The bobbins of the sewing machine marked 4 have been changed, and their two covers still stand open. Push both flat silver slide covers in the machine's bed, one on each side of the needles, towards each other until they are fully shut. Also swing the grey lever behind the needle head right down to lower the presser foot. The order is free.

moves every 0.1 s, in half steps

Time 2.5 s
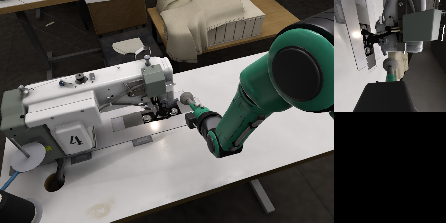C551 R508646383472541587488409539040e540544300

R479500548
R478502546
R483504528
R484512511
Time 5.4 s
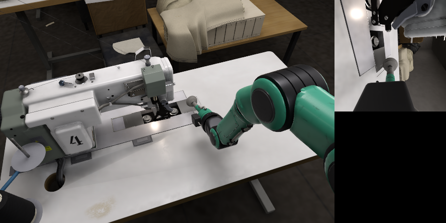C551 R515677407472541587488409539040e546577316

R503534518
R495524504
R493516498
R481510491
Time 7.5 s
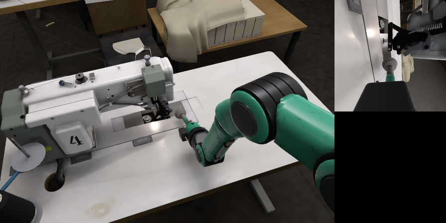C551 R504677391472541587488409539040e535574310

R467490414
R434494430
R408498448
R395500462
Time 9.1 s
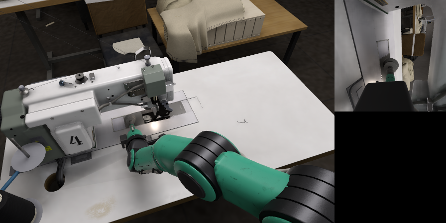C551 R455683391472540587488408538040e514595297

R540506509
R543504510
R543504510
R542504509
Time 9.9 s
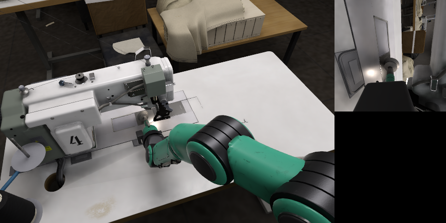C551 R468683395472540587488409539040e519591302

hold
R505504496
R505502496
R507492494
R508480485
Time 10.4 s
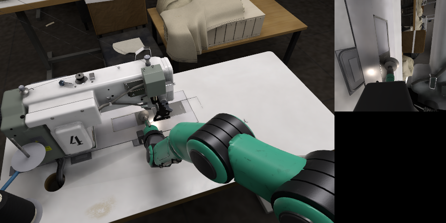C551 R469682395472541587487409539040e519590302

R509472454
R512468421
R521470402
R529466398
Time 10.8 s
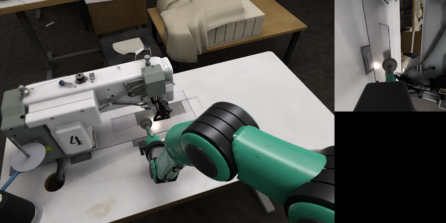C551 R473676379472541587487409539040e517578297

R537462400
R543458404
R540458417
R533462436
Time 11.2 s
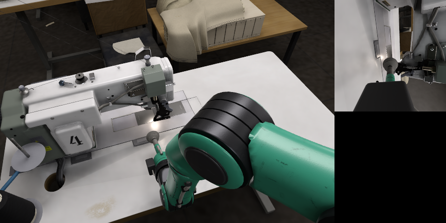C551 R481668360472541587487409539040e516564289

R521476465
R509490487
hold
hold
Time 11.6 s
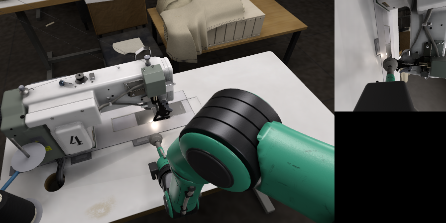C551 R483666357472541587487409539040e516560287

hold
hold
hold
hold
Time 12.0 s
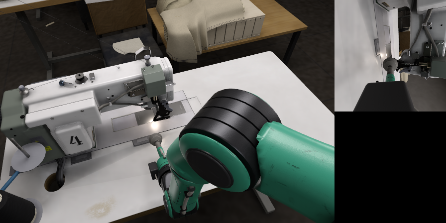C551 R483666357472541587487409539040e516561287

hold
hold
hold
hold
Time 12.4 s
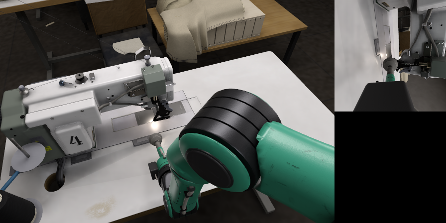C551 R483666357472541587487409539040e516561287

done
